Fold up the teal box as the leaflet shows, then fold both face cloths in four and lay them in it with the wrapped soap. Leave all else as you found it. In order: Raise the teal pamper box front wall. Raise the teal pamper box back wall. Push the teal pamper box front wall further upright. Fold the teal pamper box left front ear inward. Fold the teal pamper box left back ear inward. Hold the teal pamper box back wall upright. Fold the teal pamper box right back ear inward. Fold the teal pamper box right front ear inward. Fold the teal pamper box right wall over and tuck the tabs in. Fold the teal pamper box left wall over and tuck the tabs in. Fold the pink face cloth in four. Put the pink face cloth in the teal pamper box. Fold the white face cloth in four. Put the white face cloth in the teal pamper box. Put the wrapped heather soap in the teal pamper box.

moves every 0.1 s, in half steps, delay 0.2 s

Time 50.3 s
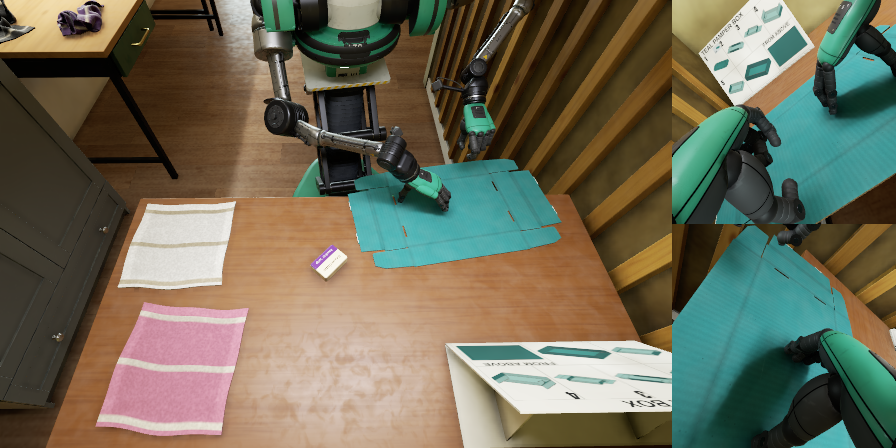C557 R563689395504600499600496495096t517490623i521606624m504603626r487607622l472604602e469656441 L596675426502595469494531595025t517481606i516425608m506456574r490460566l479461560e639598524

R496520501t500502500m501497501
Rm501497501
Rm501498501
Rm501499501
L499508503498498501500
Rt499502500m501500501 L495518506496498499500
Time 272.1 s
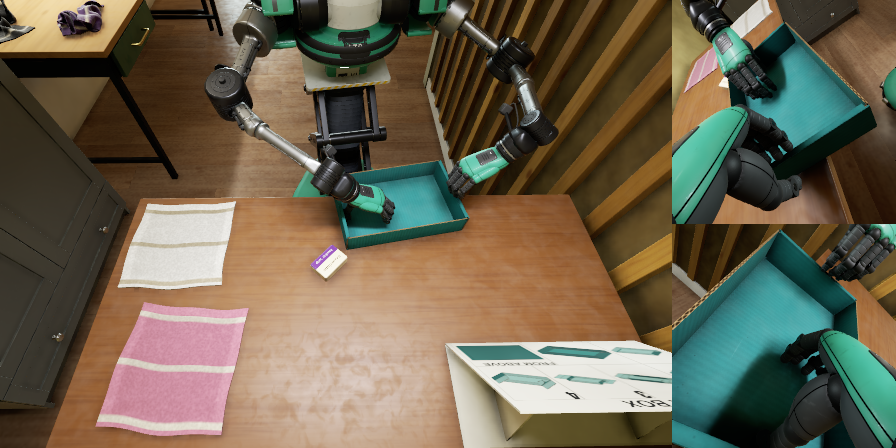C557 R525687383502600501599498516086t515494621i521590625m504601627r487590621l473592608e439630430 L588675397499600501598501518028t515474624i521429627m504432626r488432622l473430609e625637479

R501446502500500500500t500509503i500495500m500503498r500496500l500496501 L477500545
R495442497t500509502m500501499 L480508542
R485442499t500506500m500496499r500496500 L486514534
R477440499t500506501m500488500l500499500 L490520526
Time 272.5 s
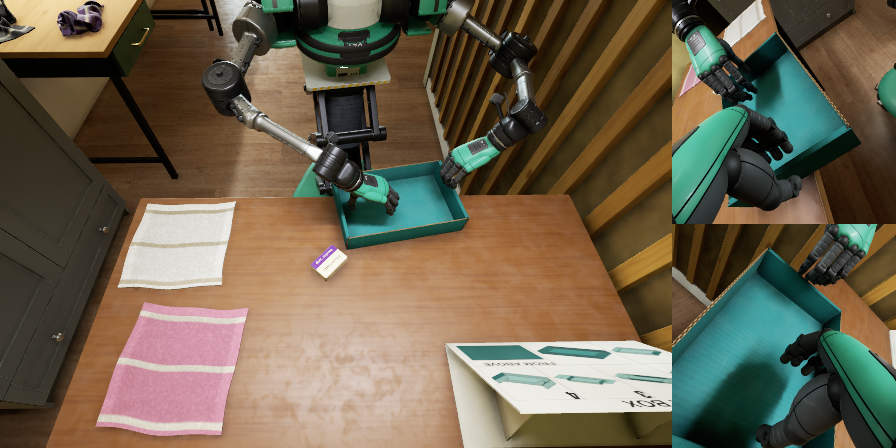C557 R526677384502600500599498517076t515501624i521587625m504598626r487588621l473589609e438625429 L584674405501600500598499518026t515474624i521433625m504433625r488432622l473430609e629636485

R468440500t500505500m500488500 L492524519t500499500i500499500
R460446498501504497500t500507500i500496500m500501500 L495524512i500500501
R454456500t501521498i499489500m500499500 L497522505i500499500r500501500
R451466499503506497500t500504500i500498500m500498500 L501518502i500501500
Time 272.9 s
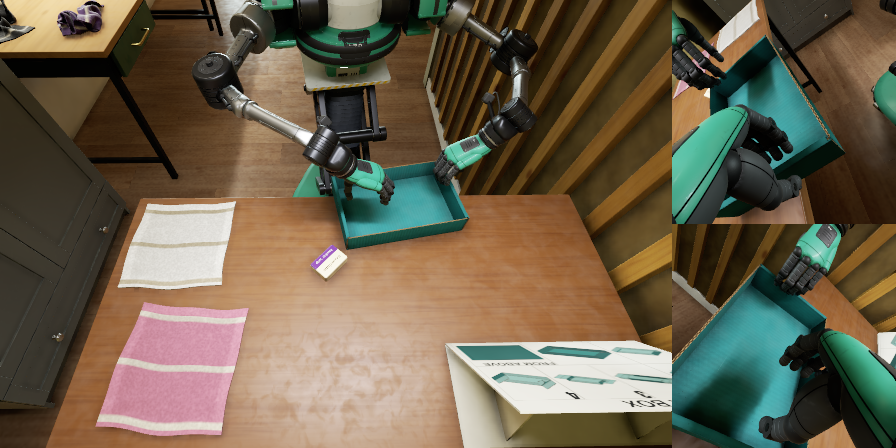C557 R521664383502600500599498516062t515509624i521585625m504587625r487585621l473587609e435620430 L582678410501600501598499518026t515473624i521432625m504433625r488432622l473430609e631637489

R453470498503506497500t499494500i500504500m500495500 L500516500
R458474499 L500514500
R465476501501504497500m500498500 L498512501i500499500l500501500
R468480500 L500510500i500501500m500501500
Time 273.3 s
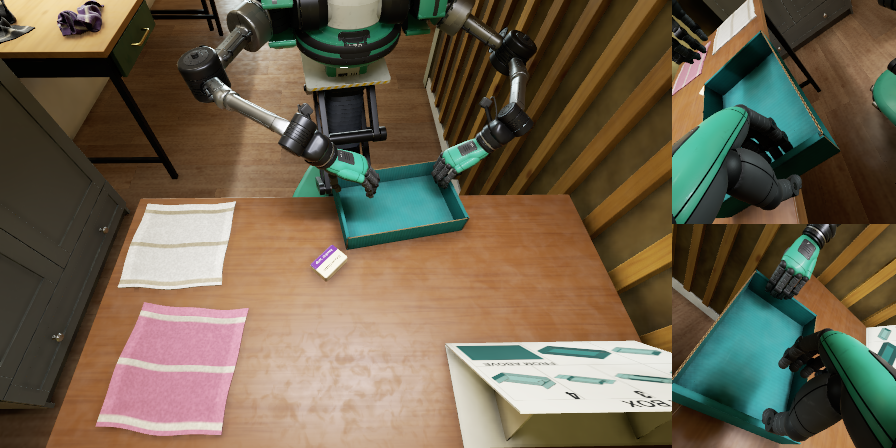C557 R512658383504600502599495513053t515516624i521581625m504586625r487585621l473587609e427618433 L582681411501600501598499518025t515473624i521433625m504433625r488433622l473430609e631638490

R475484500501504497500 L500508500
R485490500 L500506500
hold
hold
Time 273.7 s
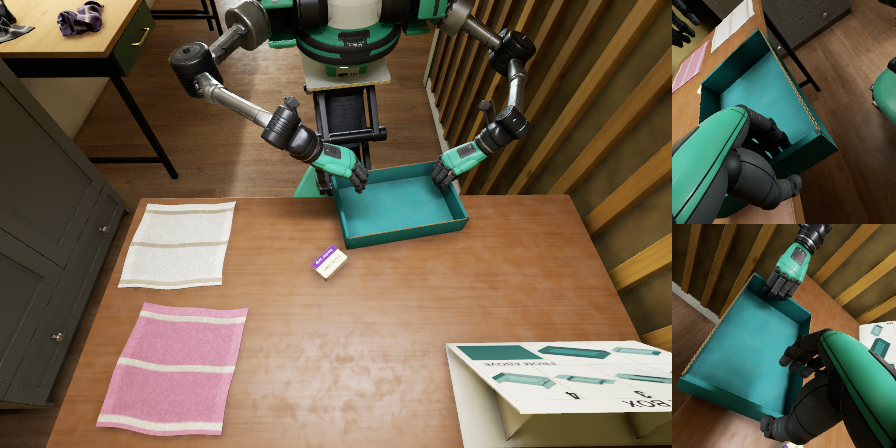C557 R505653383506600502599494510060t515509624i521584625m504584625r487585621l473587609e422617435 L582683411501600501598499518024t515473624i521434625m504434625r488433622l473431609e631639490

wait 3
R499498503 L499498504
hold
L501500502
hold
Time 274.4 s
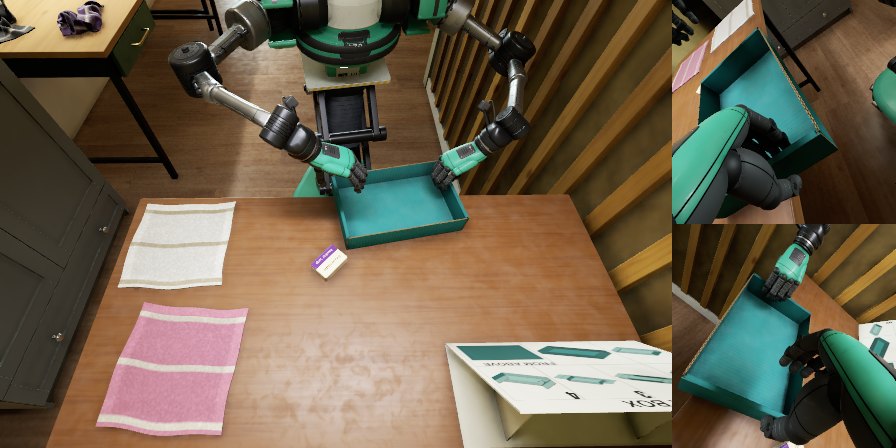C557 R505653383506600502599494510060t515509624i521584625m504584625r487585621l473587609e421617436 L582684411501600501598499518024t515473624i521434625m504434625r488433622l473431609e631639491

hold
Lm500501500
L496498501t500495500i500504500m500505500r500505500l500505500
L494496500499500503500
Lt500495500i500505500m500505500r500505500l500505500
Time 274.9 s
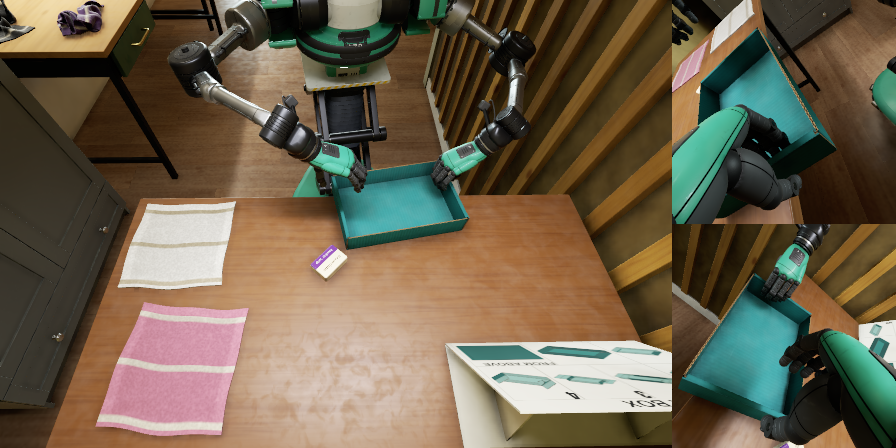C557 R505653383506600502599494510060t515509624i521584625m504584625r487585621l473587609e421617436 L582684411501600501598499518024t515473624i521434625m504434625r488433622l473431609e631639491

Lt500496500i500505500m500505500r500505500l500505500
Lt500496500i500505500m500505500r500505500l500505500
Lt500496500i500505500m500505500r500505500l500505500
Lt500495500i500505500m500506500r500505500l500505500
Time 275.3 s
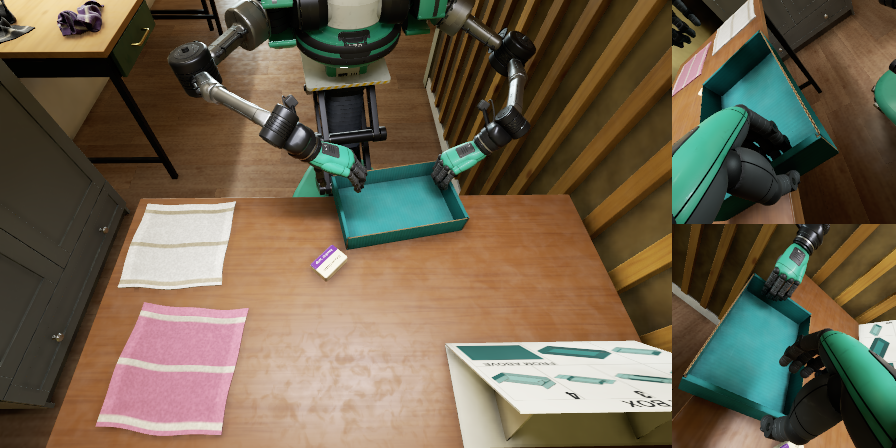C557 R505653383506600502599494510060t515509624i521584625m504584625r487585621l473587609e421617436 L581683411499600500598501518014t515468624i521439625m504439625r488438622l473436609e631639491

Lt500500499i500505500m500500499r500505500l500505500
Lt500493498i500502499m500502499l500505500
R500500500 Lt501486495i499505497m500503498r500502499
Lt502479493i499507497m500505498r500502499
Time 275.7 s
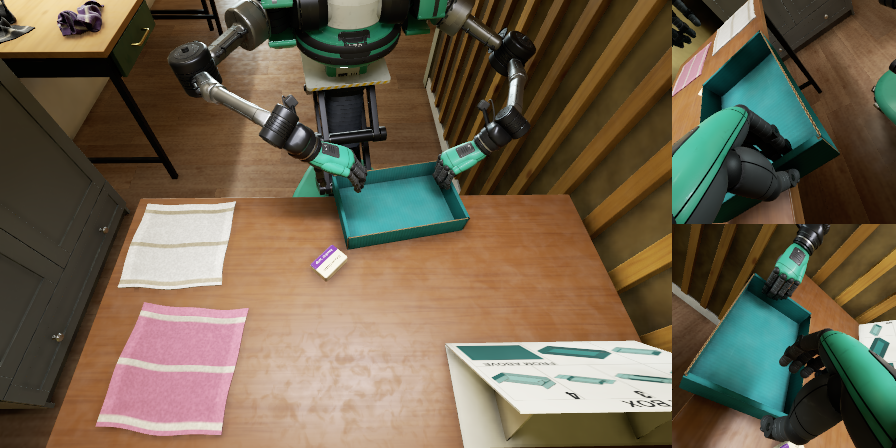C557 R505653383506600502599494510060t515509624i521584625m504584625r487585621l473587609e421617436 L581683411499600500598501518007t515466625i521444626m504444626r488444622l473444609e631639491

Lt502481493
Li500508497
Lt501483494m501505498
Lr500503499
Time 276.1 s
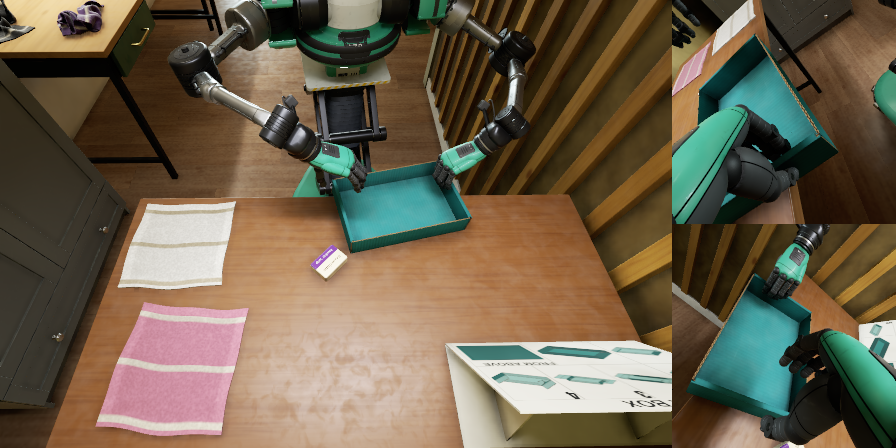C557 R505653383506600502599494510060t515509624i521584625m504584625r487585621l473587609e421617436 L581683411499600500598500518005t515464624i521444625m504444625r487445622l472446609e631639491

hold
hold
L507500496500502500500
L514500491500504500500
L520500490500504500500
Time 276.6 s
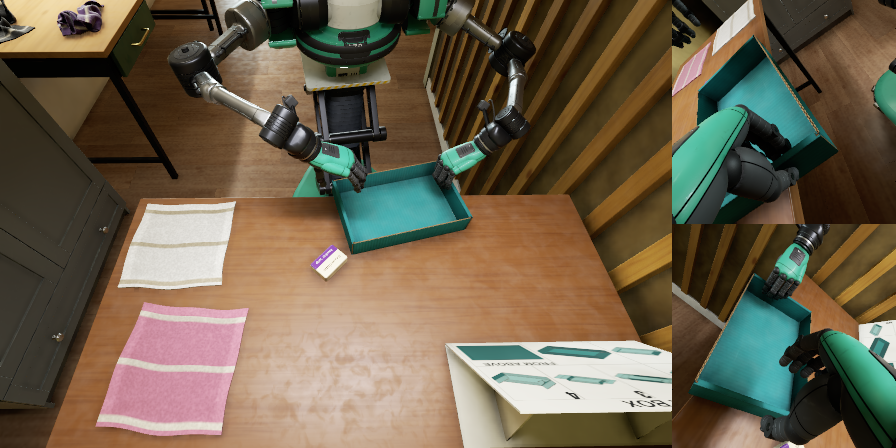C557 R505653383506600502599494510060t515509624i521584625m504584625r487585621l473587609e421617436 L581683411499600500598501518005t516464624i521444625m504445625r487446622l472446609e631639491

L523500486500506500500
R500500500 L527500485499506498500
L528500483499506498500
L529500478500508500500
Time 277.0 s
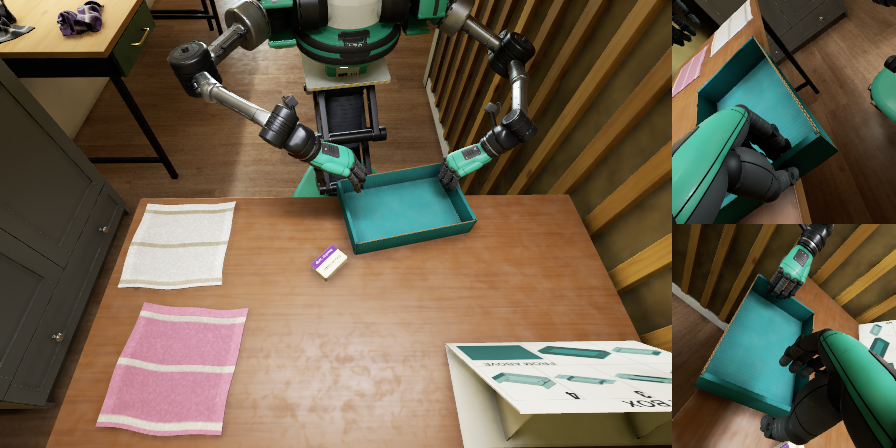C557 R505653383506600502599494510060t515509624i521584625m504584625r487585621l473587609e421617436 L585683409499600500599501514005t516464624i521444625m504445625r487446622l472447609e630639489

L529500472500510500500
L527500466500510500500
L526500462500508500500
L523500459500508500500
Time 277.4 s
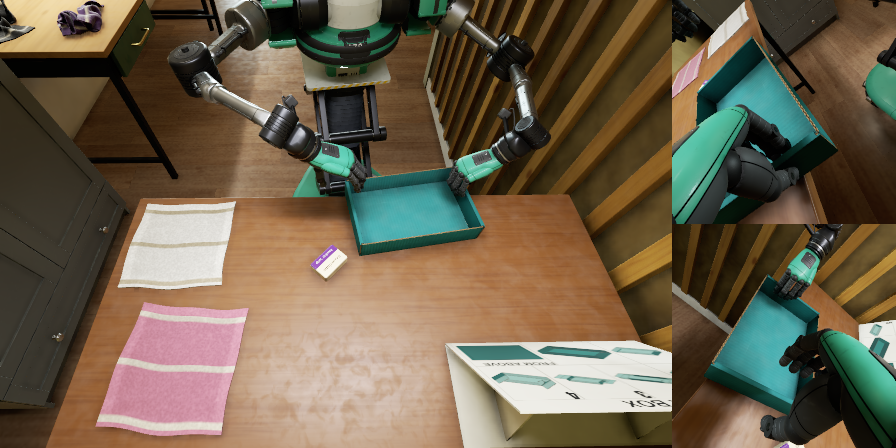C557 R505653383506600502599494510060t515509624i521584625m504584625r487585621l473587609e421617436 L591683404499600500600500508004t516464624i521444625m504445625r487446622l472447609e628639485

L520500458499508498500
L518500458499508498500
L514500460499508498500
L509500463500506500500
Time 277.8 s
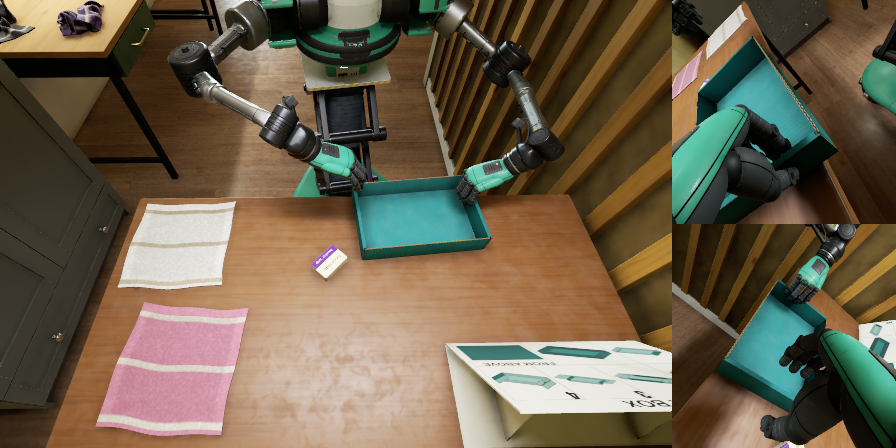C557 R505653383506600502599494510060t515509624i521584625m504584625r487585621l473587609e421617436 L595683396500600500600500502004t516464624i521444625m504445625r487446622l472447609e622638476

L506500465500504500500
L506500467499504498500t499484494r501503499l501501500
L505502471499504498500
L505502475
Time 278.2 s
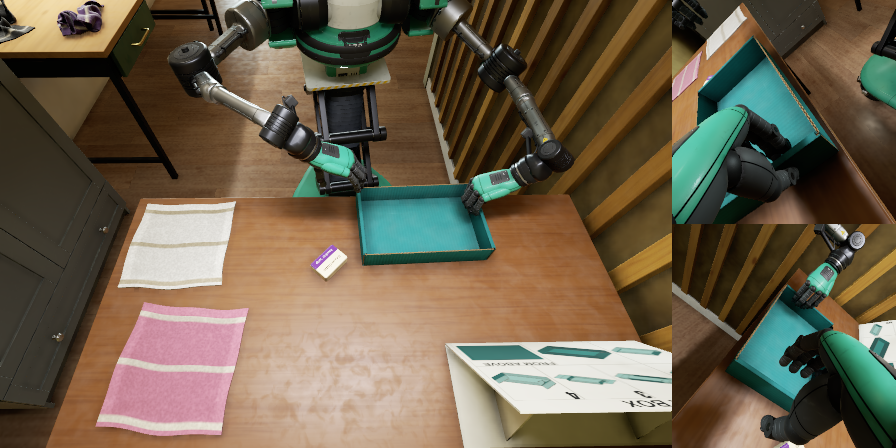C557 R505653383506600502599494510060t515509624i521584625m504584625r487585621l473587609e421617436 L597683389499600501600501497004t516464624i521444625m504445625r487446622l472447609e616635467

L503500478500502500500
hold
L500502494
hold
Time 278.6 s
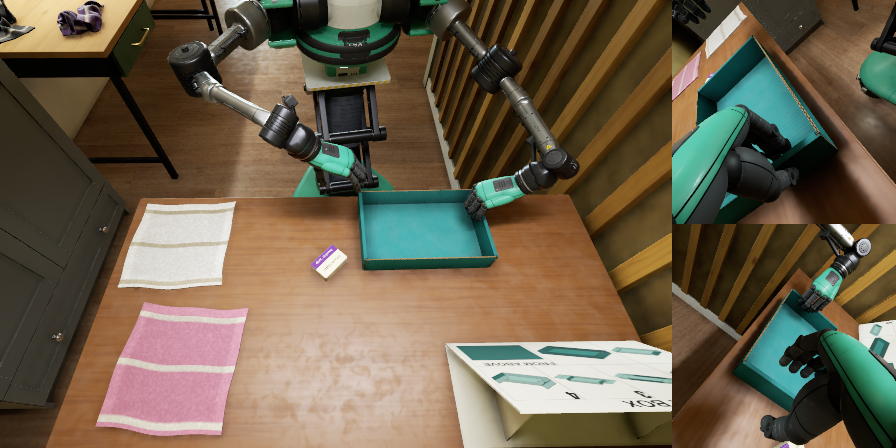C557 R505653383506600502599494510060t515509624i521584625m504584625r487585621l473587609e421617436 L598683384500600501600500495005t516464624i521444625m504445625r488446622l473447609e609631460

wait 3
Lt499486495i499507497m500504498
Lt499487496i499506498
Lt499494498i500503499m500502499r500501499
Lt500499500i501500500m501500500r500500501
Lt500501500i500499500m500499500r500499500l500499500
Lt500501500i500498500m500498500r500498500l500498500
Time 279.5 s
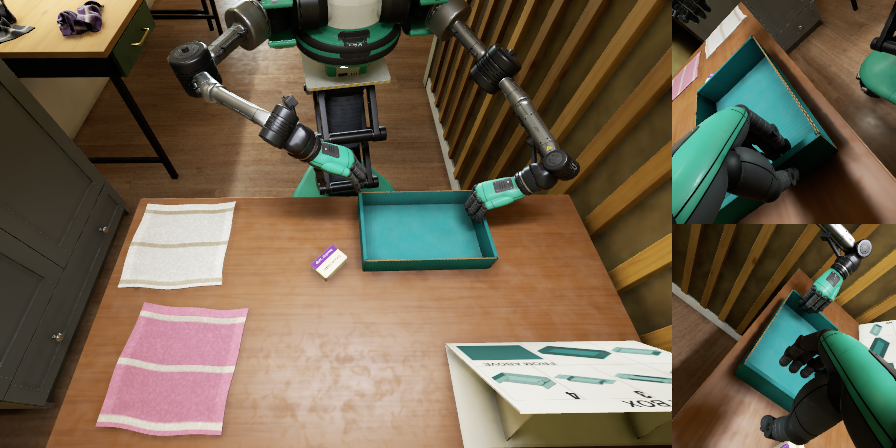C557 R505653383506600502599494510060t515509624i521584625m504584625r487585621l473587609e421617436 L598683384500600501600500495005t516465624i521444625m504445625r488446622l473447609e607630459

Lt500502500i500498500m500497500r500497499l500497500
Li500498500r500497500l500497500
Lt500502500m500498500
Lt500500499i500499500m500498500r500495500l500495500
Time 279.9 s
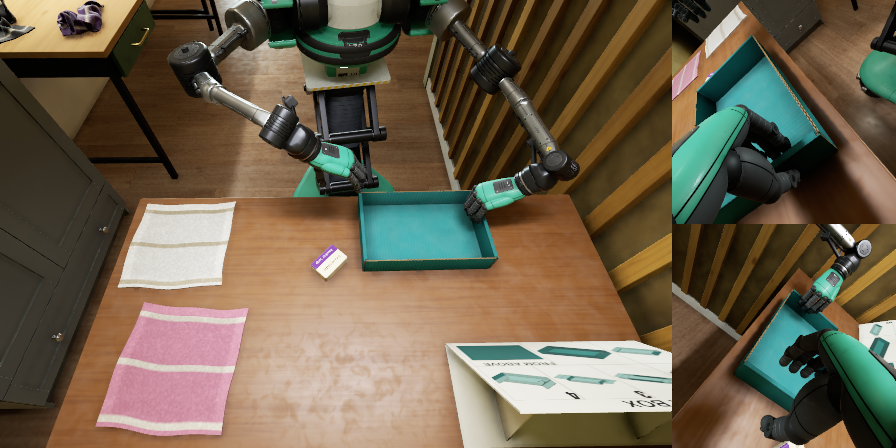C557 R505653383506600502599494510060t515509624i521584625m504584625r487585621l473587609e421617436 L598683383500600501600500495010t516467625i522442625m504442625r488444622l473445609e607631459

Lt500503500i500495500m500495500r500493500l499491500
L500496500l500491500
L500494500t499504500i500495500m499495500r500495500l500492500
L500490500t499505500i500495500m499495500r500495500l500494500
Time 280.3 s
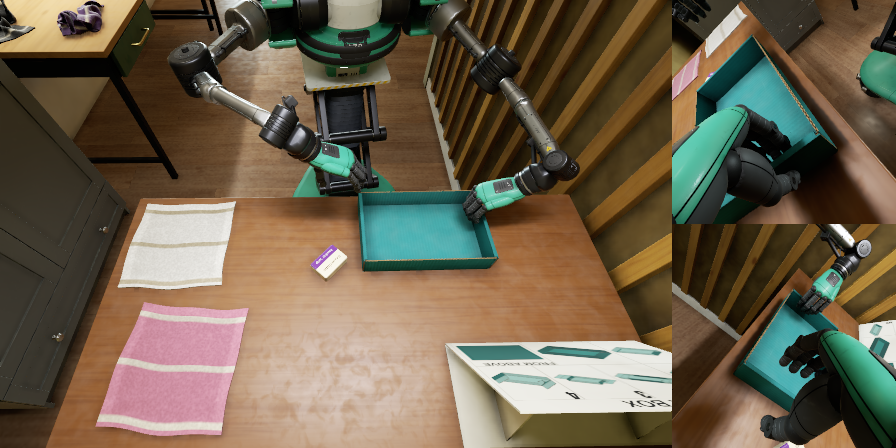C557 R505653383506600502599494510060t515509624i521584625m504584625r487585621l473587609e421617436 L598683384500600501600500495016t516469624i522438625m505438625r488437622l473437609e607631459

L501474502l500495500
L501444502t500504500i499496500m500496500r500496500l500496500
L494426506498498501500t500504500i499496500m500496500r500497500l500496500
L484426516499494504500t500505500i500496500m500496500r500496500l500496500
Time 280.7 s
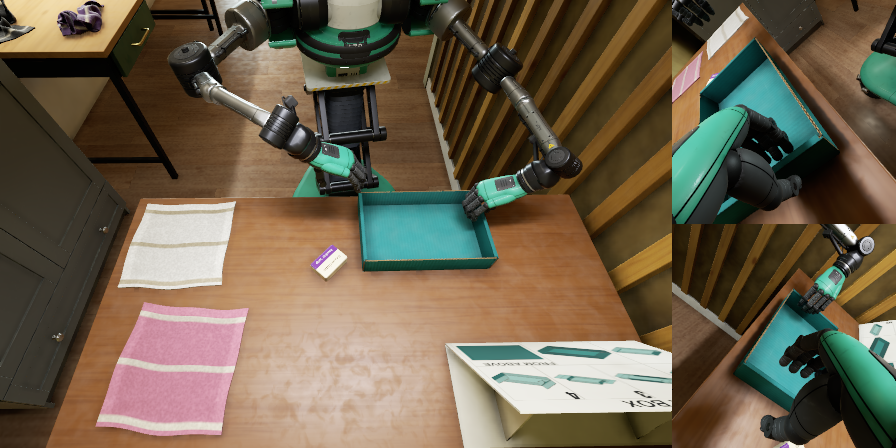C557 R505653383506600502599494510060t515509624i521584625m504584625r487585621l473587609e421617436 L598680384500600501600500495026t515474624i522432625m504433625r488432622l473430609e608630459

L473440527500488506500i500496500m500496500r500496500l500496500
L465452534501484510500t500505500i500495500m500495500r500495500l500495500
L460462540499484511500t500504500r500496500
L462466537499484511500t500505500i500495500m500495500r500495500l500495500
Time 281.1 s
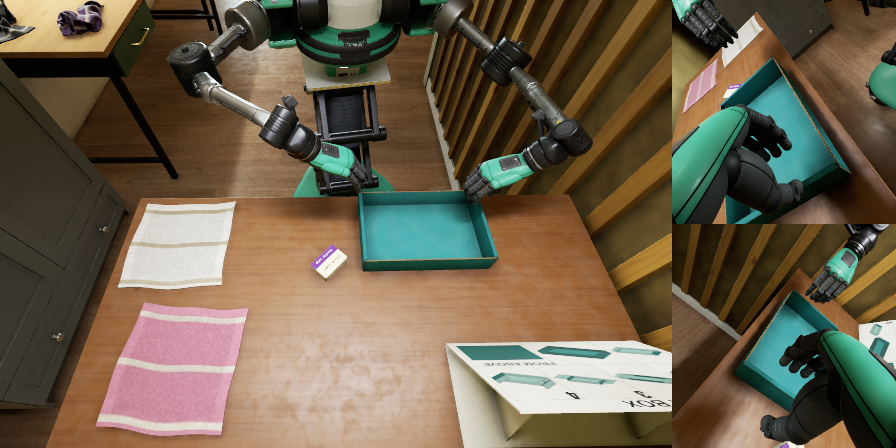C557 R505653383506600502599494510060t515509624i521584625m504584625r487585621l473587609e421617436 L594666387497600500600503501036t515479624i521427625m504428625r488427622l473425609e615629464

L465468534499484511500t500504500
L468472531501486510500t500505500i500496500m500495500r500496500l500496500
L473476527501488508500i500497500r500496500l500497500
L476478522500490506500t501504500i500496500m500496500r500496500l500497500
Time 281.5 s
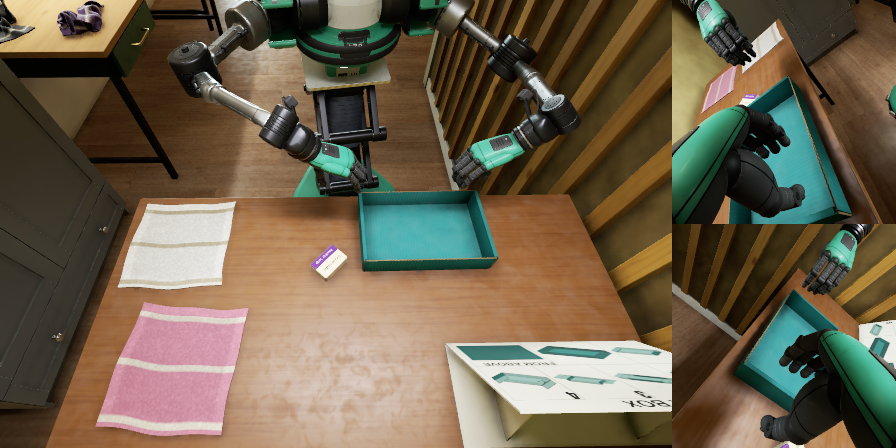C557 R505653383506600502599494510060t515509624i521584625m504584625r487585621l473587609e421617436 L587659394490600498599510512047t514484624i521422625m504422625r488421622l473419610e623632473

L483482518499492504500
hold
L497498503t500501500
hold
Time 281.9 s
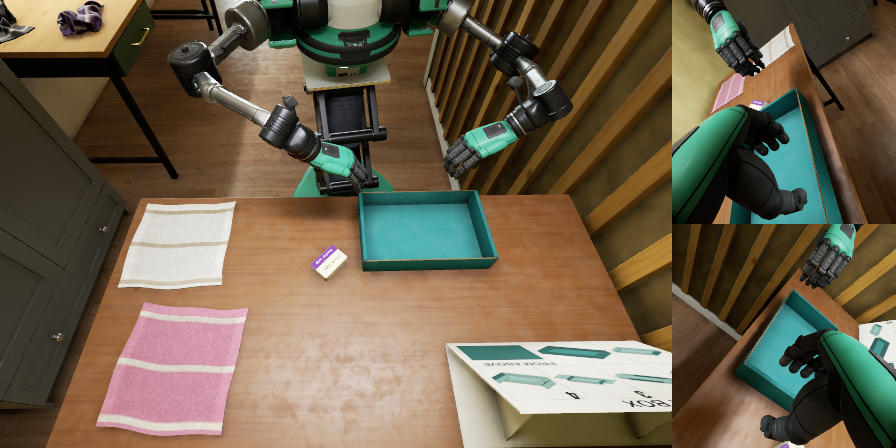C557 R505653383506600502599494510060t515509624i521584625m504584625r487585621l473587609e421617436 L582655398487599497597513519055t515488624i521418625m504418625r488417622l473416610e627633479

hold
hold
B503495497
B508487492
B515477486
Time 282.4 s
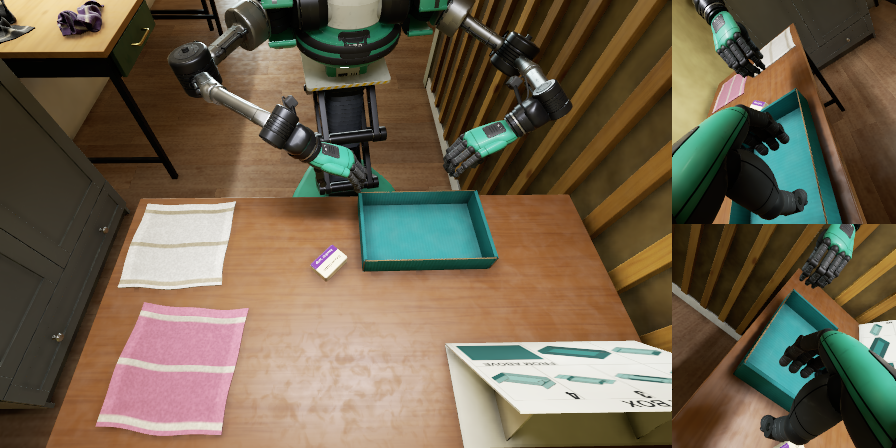C557 R505653383506600502599494510060t515509624i521584625m504584625r487585621l473587609e421617436 L582656398487599497597513519056t515489624i521418625m504418625r488417622l473416610e627633479

B521469480
B526460475
B530453470
B533447467
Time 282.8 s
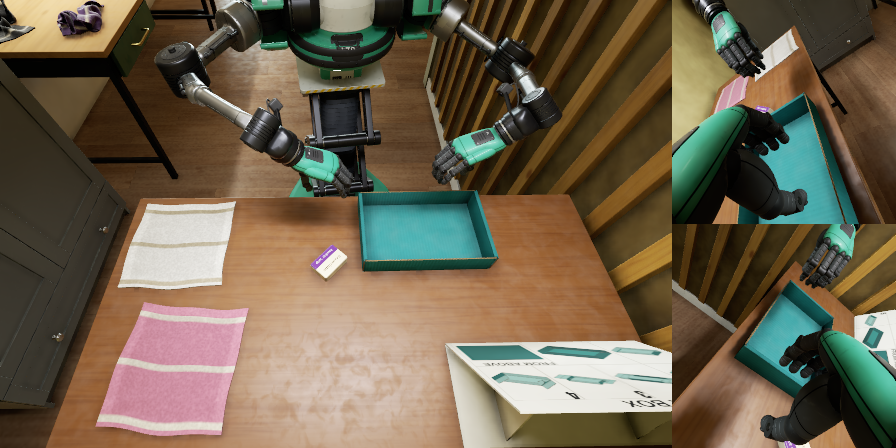C557 R494653378506600502600494506060t515509624i521584625m504584625r487585621l473587609e412617433 L571655390486599497598514515056t515489624i521418625m504418625r488417622l473416610e618633469

B535443464
B536441463
B537440463
B537441463
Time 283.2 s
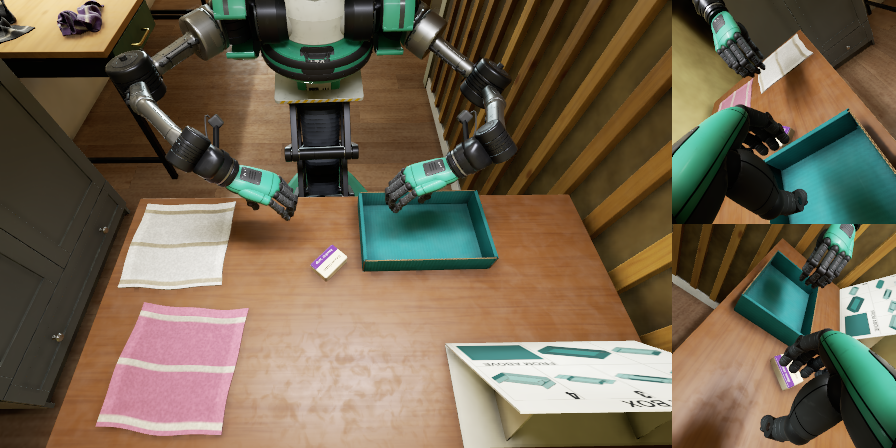C557 R463653363506600501600494497060t515509624i521584625m504584625r487585621l473587609e386617426 L541656369486599499599514506056t515489624i521418625m504418625r488417622l473416610e595633443

B536443464
B533448467
B529453471
B525460475
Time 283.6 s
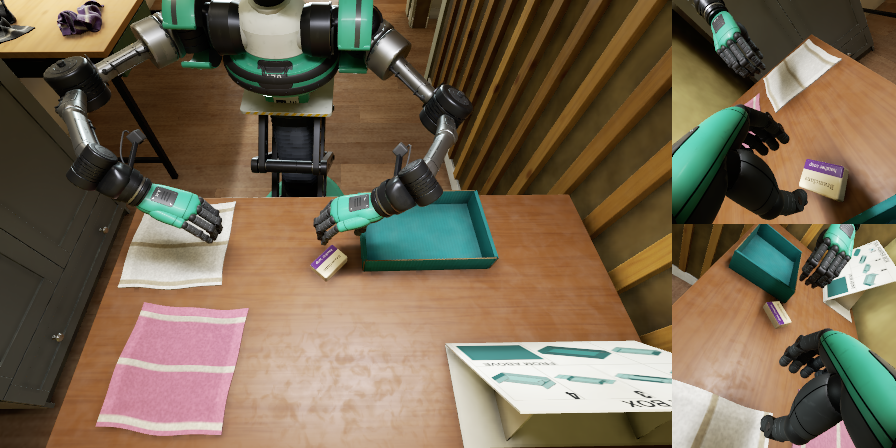C557 R425653351507600501599494487060t515509624i521584625m504584625r487585621l473587609e355617421 L503656348487599500599513496056t515489624i521418625m504418625r488417622l473416610e565633417

B520468480
B515478486
B508488492
hold
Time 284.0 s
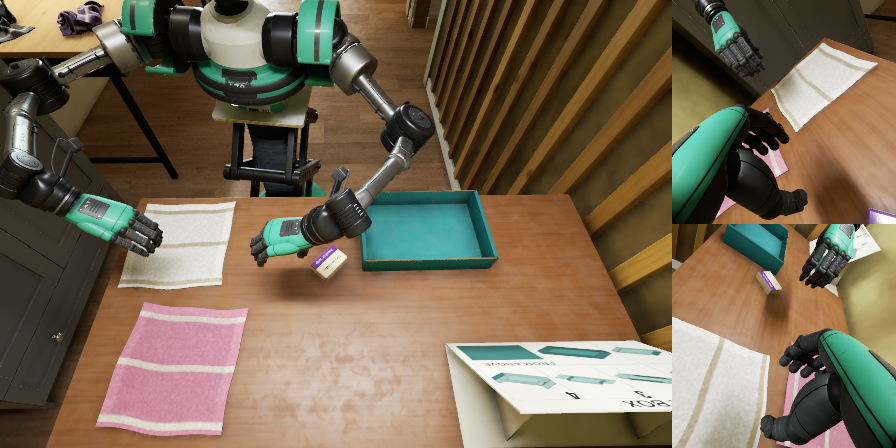C557 R397653344507600500598493480060t515509624i521584625m504584625r487585621l473587609e333617420 L475656336487599501599513489056t515489624i521418625m504417625r488417622l473416610e542633400

hold
hold
hold
hold
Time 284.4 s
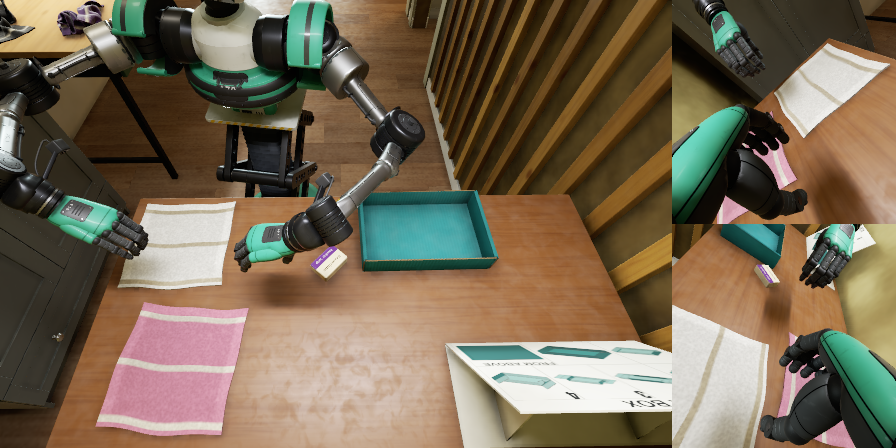C557 R392653343507600500597493478060t515509624i521584625m504584625r487585621l473587609e329617420 L470656334487599501598513487056t515489624i521418625m504417625r488417622l473416610e538633397

hold
hold
hold
hold
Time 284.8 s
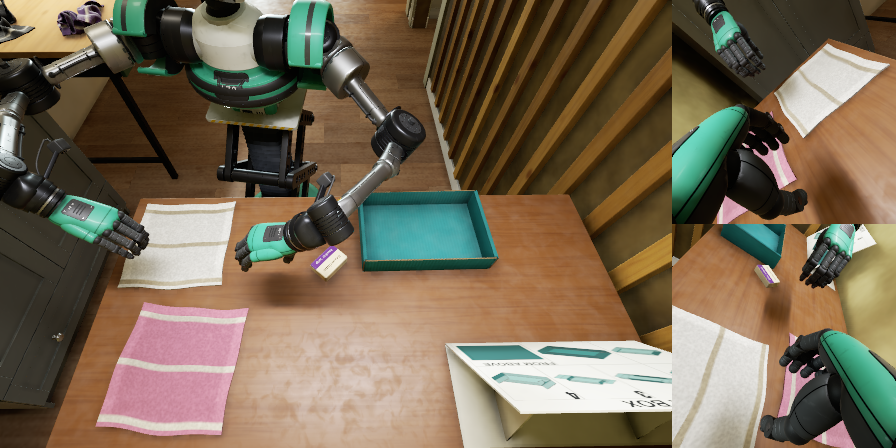C557 R393653344507600500597494478060t515509624i521584625m504584625r487585621l473587609e329617420 L470656334487599501598513487056t515489624i521418625m504417625r488417622l473416610e538633397

hold
hold
R504498499499500498500
R511496494496498495500
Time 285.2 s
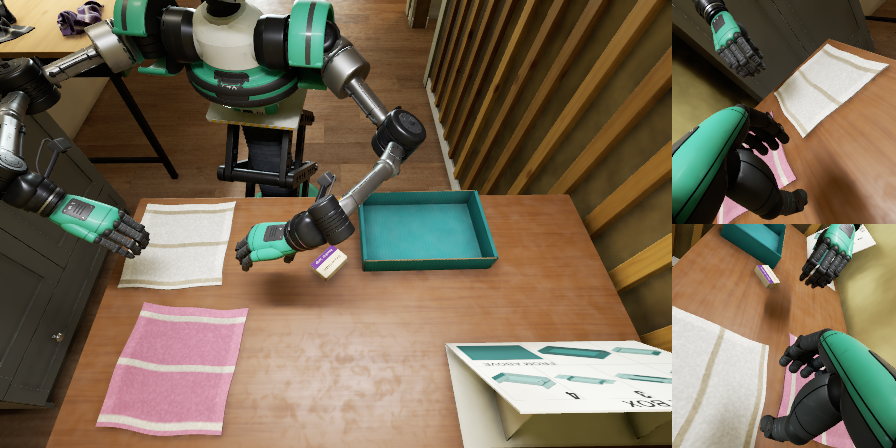C557 R393653344507600500597494478060t515509624i521584625m504584625r487585621l473587609e329617420 L470656334487599501598514488056t515489624i521418625m504417625r488417622l473416610e538633397

R525492486490498488500
R537488478484498482500
R549484470479498475500e508510491
R559478462476498470500e512512490
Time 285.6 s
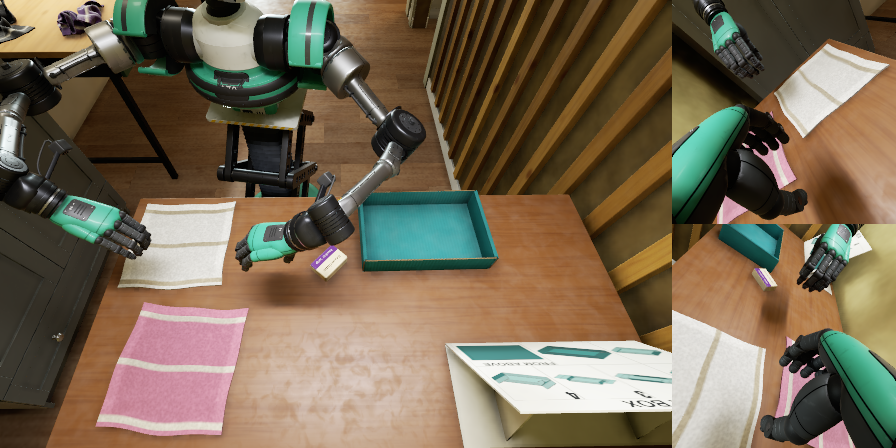C557 R395652342510599497597489479060t515509624i521584625m504584625r487585621l473587609e330618419 L470656334487599501598514487056t515489624i521418625m504417625r488417622l473416610e538633397

R567468453470502465500e515516487
R571460446466506460500e517522486
R568454438463512457500e519528486
R562448430461518456500e521530487
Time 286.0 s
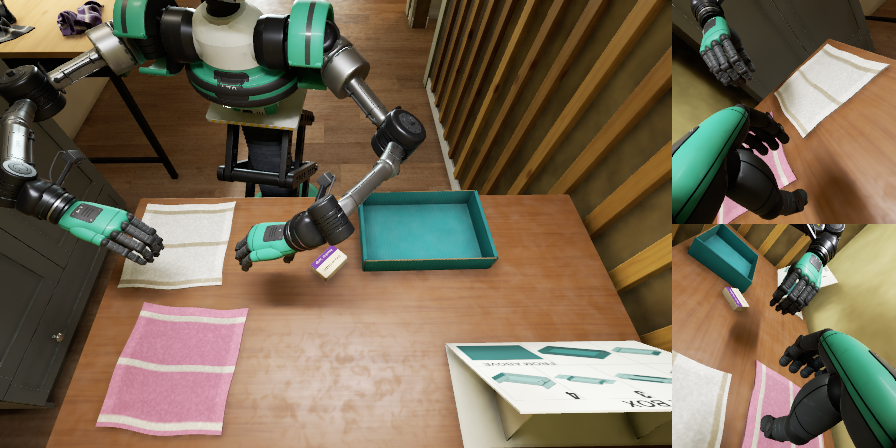C557 R407648334529594482593467484060t515509624i521584625m504584625r487585621l473587609e332620417 L470655334487599501598513487056t515489624i521418625m504417625r488417622l473416610e538633397

R552444425459526456500e523534486
R537444417461536458500e525536488
R516452413466546458500e527542487
R494462409471554463500e530542488
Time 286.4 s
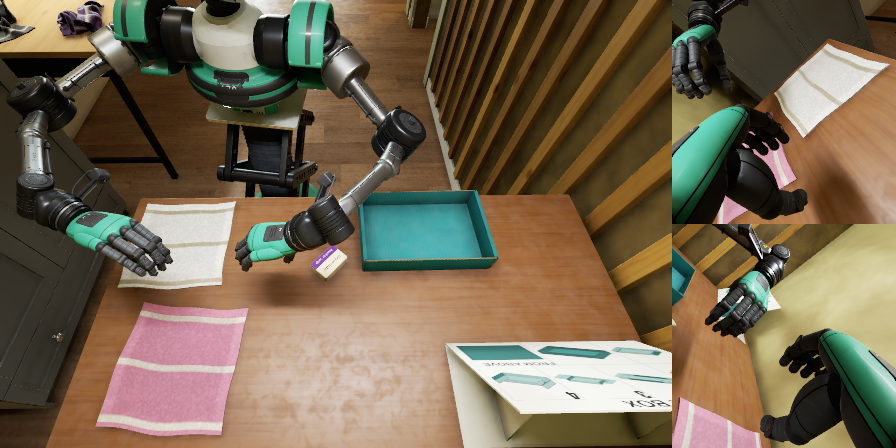C557 R421637319551573455577438487060t515509624i521584625m504584625r487585621l473587609e337625414 L470655334487599501598513488056t515489624i521418625m504417625r488417622l473416610e538632397

R474484412480562469500e531546492
R454506416490568476500
R440534425505572482500
R432554440517570488500e536544495
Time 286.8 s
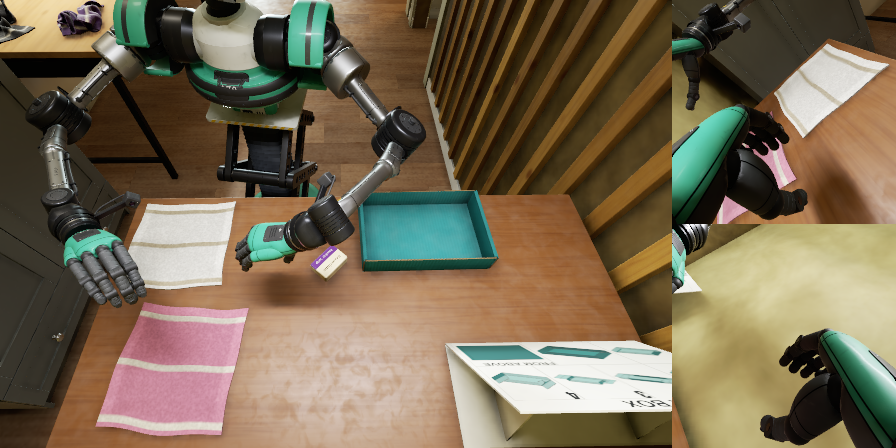C557 R420628300545549425552418478060t515509624i521584625m504584625r487585621l473587609e342633412 L470656334487599501598513487056t515489624i521418625m504417625r488417622l473416610e538633397

R434566456529568491500e538538494
R438572471543560489500e539528490
R449558485550552486500e535508485
R456550499556540484500e528496483
